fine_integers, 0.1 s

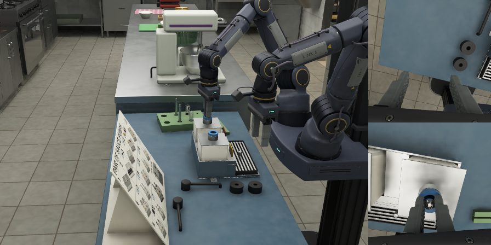R 440 -67 177, 0 0 -100, 26 -96 0, 14. L 341 353 271, 0 0 -100, 17 -98 0, 58. Base. Camera 668 1473 820, -8 -91 -40, -100 8 1
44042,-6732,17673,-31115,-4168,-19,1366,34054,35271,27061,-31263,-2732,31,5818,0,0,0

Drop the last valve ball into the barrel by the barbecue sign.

43966,-6806,17557,-31121,-4168,0,2867,34067,35291,27051,-31260,-2732,28,5818,2,-2,3
